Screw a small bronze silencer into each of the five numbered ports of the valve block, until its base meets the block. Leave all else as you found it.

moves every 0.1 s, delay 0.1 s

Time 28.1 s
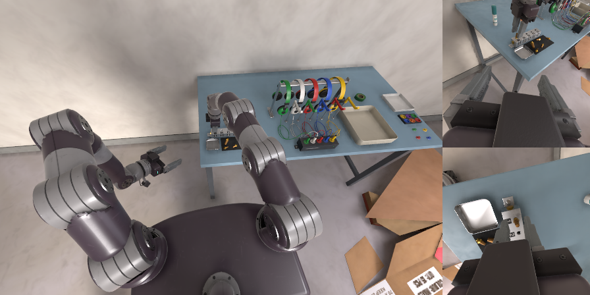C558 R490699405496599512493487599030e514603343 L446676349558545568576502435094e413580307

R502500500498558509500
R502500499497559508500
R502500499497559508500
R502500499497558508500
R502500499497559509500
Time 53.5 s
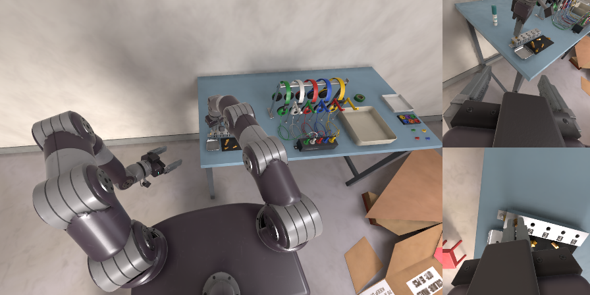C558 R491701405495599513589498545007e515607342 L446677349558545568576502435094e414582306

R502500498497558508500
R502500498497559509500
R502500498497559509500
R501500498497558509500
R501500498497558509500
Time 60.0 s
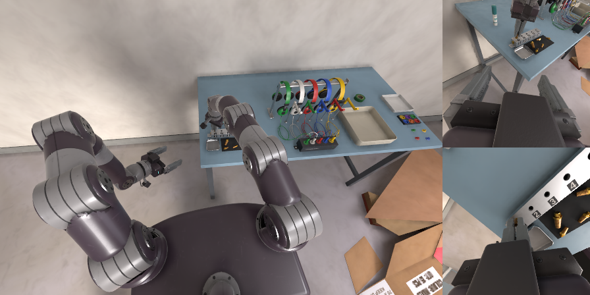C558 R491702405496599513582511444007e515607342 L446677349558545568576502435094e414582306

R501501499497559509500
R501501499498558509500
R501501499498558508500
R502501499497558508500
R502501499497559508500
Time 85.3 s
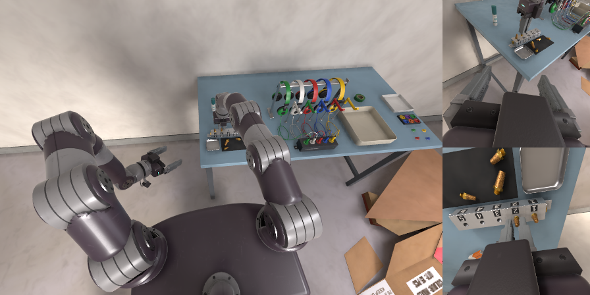C558 R500701406497600509401499483014e519606344 L446677349558545568576502435094e413582306

R500499499499548505500
R500499499498558506500
R501499499498558506500
R501499499498559506500
R501499499499559506500
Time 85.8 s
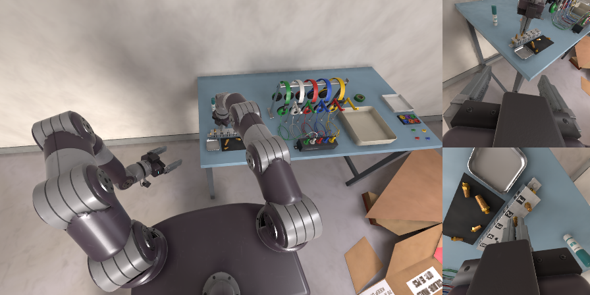C558 R500701406498600509423492564007e519606344 L446677349558545568576502435094e413582306

R501499499499559506500
R501499499499559506500
R501499499499559507500
R501499499499559507500
R501499499498559506500
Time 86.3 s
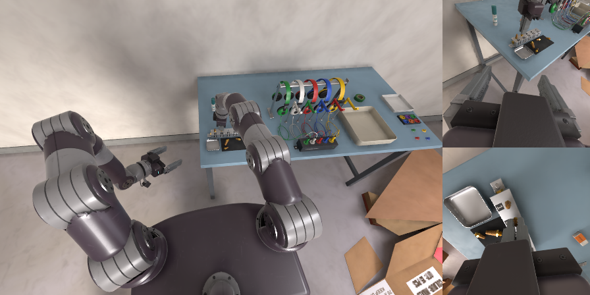C558 R500701406497600509531492595007e520606344 L446677349558545568576502435094e414582307

R501499499498558506500
R501499499499558506500
R501499499499559506500
R501499499498558506500
R501499499498559506500
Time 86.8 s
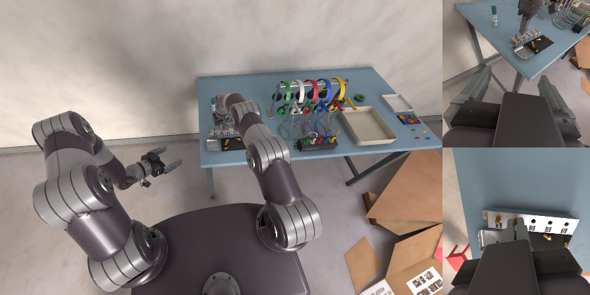C558 R500701406498600509598501519007e519606344 L446677349558545568576502435094e414582307

R501500499498559506500
R501500499499559507500
R501500499499558507500
R501500499498559507500
R501500499498558506500
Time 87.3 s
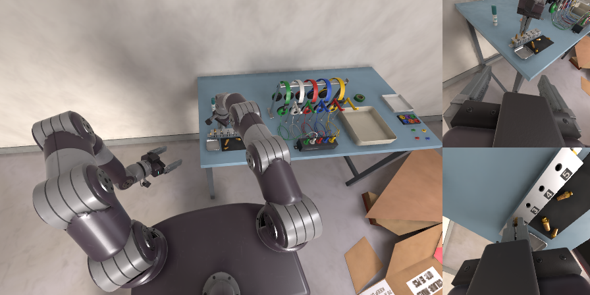C558 R500701406497600509563508423007e519607344 L446677349558545568576502435094e414582307

R501500499499558506500
R501500499499559506500
R501500499499559506500
R501500499499559506500
R501500499499559506500
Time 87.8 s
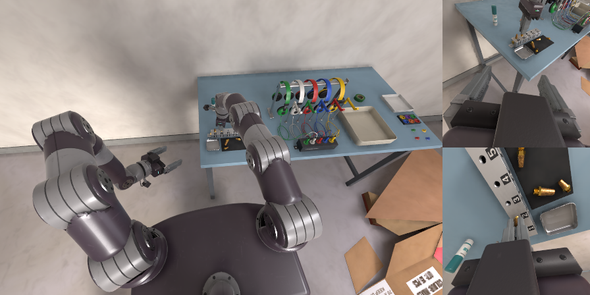C558 R500701406497600509462507408007e519607344 L446677349558545568576502435094e414582307

R501500499499558506500
R501500499499551505510
R501500499500511501507
R501500499501468497500
R501498499502446495500
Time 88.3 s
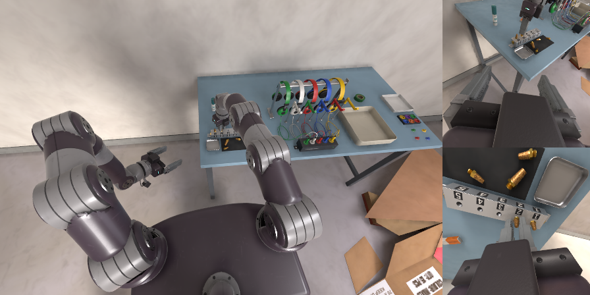C558 R500701406497600509428504430014e519606344 L446677349558545568576502435094e413582306

R501498499502441494500
R501498499502442494500
R500499499502441494500
R500499499502441494500
R501499499502441494500
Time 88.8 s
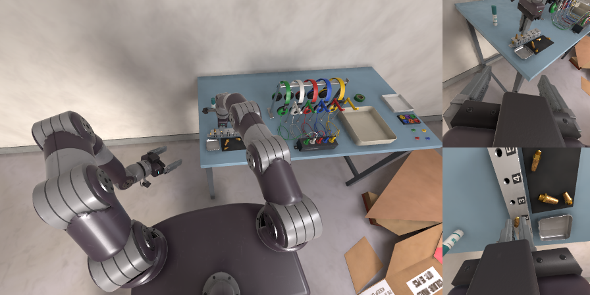C558 R500701406497600510516510402014e519606344 L446677349558545568576502435094e413582307

R501499499501442494500
R501499499501442494500
R500499499502442494500
R501499498502441494500
R501499498502442494500
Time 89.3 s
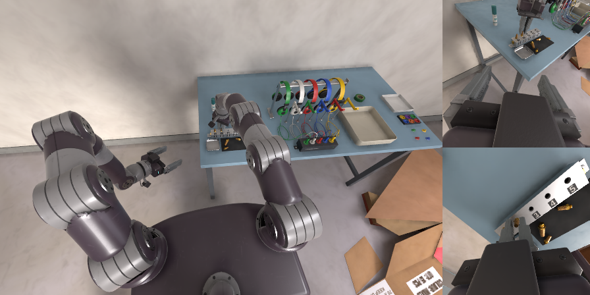C558 R500701406497600510594506468014e519606344 L446677349558545568576502435094e413582306

R501499499501442494500
R501499499501441494500
R501499499502441494500
R501499499502441494500
R500499499502442494500
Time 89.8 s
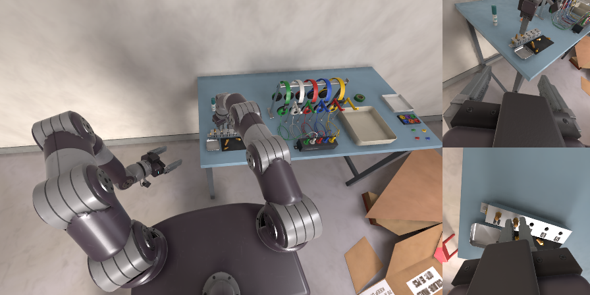C558 R500701406497600509574496567014e519606344 L446677349558545568576502435094e413582306

R500499499502442494500
R501499499502441494500
R501499499502441494500
R501499499502441494500
R500499499502442494500
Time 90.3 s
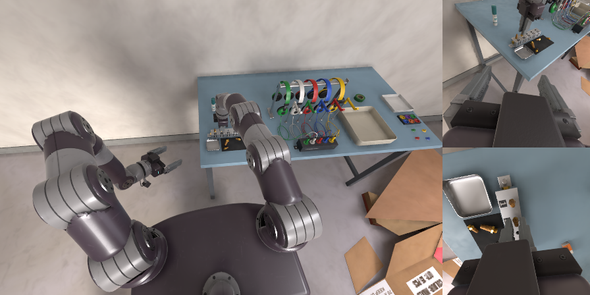C558 R500701406497600509476490597014e519606344 L446677349558545568576502435094e413582306

R500498499502442494500
R501498499502441494500
R501499499501441494500
R501499499501441494500
R501499499502446495500
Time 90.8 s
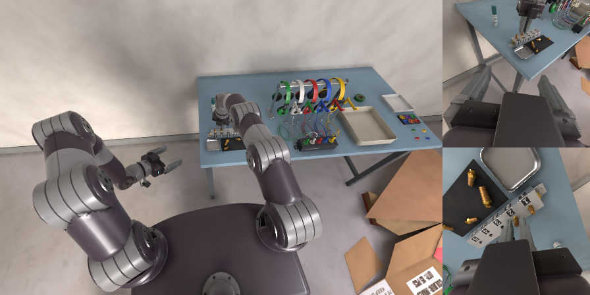C558 R500701406498600509403495525014e519607344 L446677349558545568576502435094e413582307

R501499498502466497500
R501499498501487499500
R500499499
hold
R500499499500504501486
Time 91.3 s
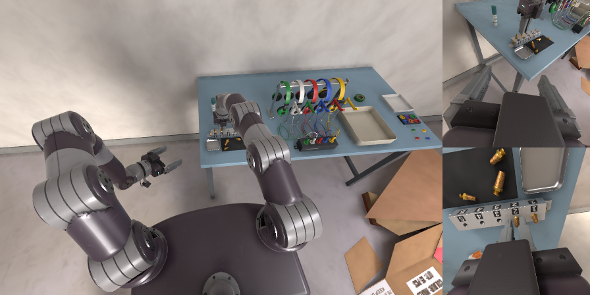C558 R500701406497600509401499484014e519606344 L446677349558545568576502435094e413582307

R501499499499524503500
R501499499498545504500
R501499499498556505500
R501499499498559506500
R501499499499559506500
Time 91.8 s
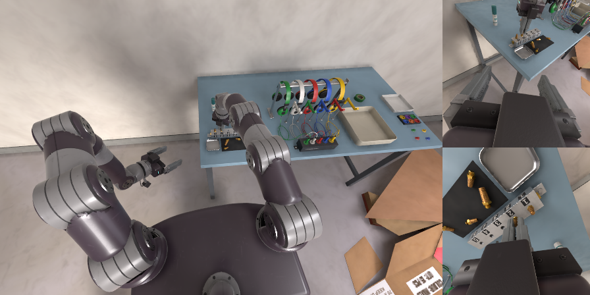C558 R500701406497600509417493556007e519607344 L446677349558545568576502435094e414582307

R501499499499559506500
R501499499499558506500
R501499499498558507500
R501499499498558507500
R501499499499559506500
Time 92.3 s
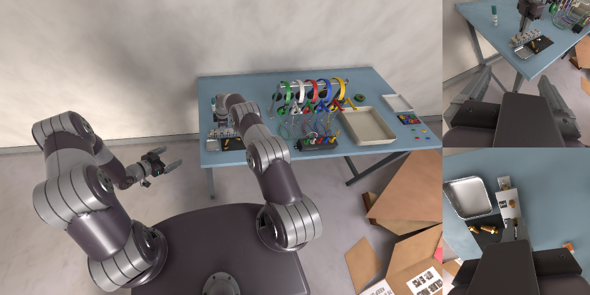C558 R500701406497600509510492599007e520607344 L446677349558545568576502435094e414582306

R501499499499559505500
R501499499498559506500
R501499499498558506500
R501499499499558506500
R501499499499558506500
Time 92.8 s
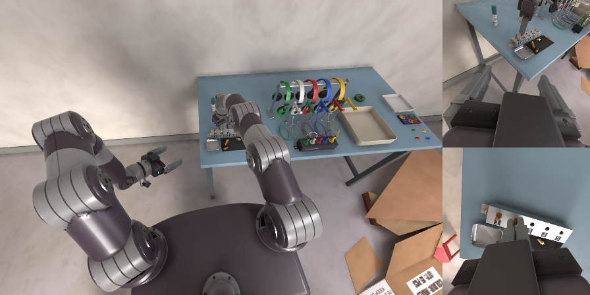C558 R500701406498600509587498549007e519607344 L446677349558545568576502435094e413582306

R501500499498559506500
R501500499498559506500
R501500499499559507500
R501500499499558507500
R501500499498559507500e500498502 Le500500500
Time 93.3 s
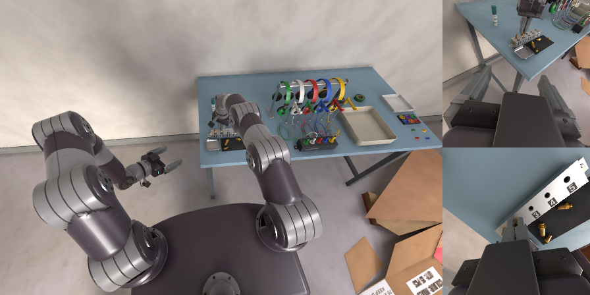C558 R500701406498600510584507447007e519607344 L446677349558545568576502435094e413582307

R501500499498558506500
R501500499499558506500
R501500499499559506500
R501500499499559506500
R501500499499559506500
